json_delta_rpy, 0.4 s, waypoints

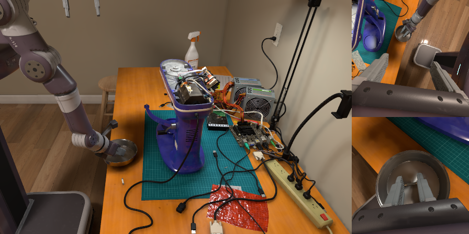R 443 -79 779, 39 56 -73, 83 -56 1, 31. L 335 103 1274, 10 -38 -92, -98 -18 -3, 94. Camera 585 -929 1499, 9 83 -55, 100 -7 4

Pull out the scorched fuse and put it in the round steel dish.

{"right": {"position": {"x": -0.1, "y": 0.1, "z": -4.9}, "rotation": {"roll": -0.1, "pitch": -0.1, "yaw": -0.1}, "grip": 0.47}, "left": {"position": {"x": -0.1, "y": 0.0, "z": -0.1}}}
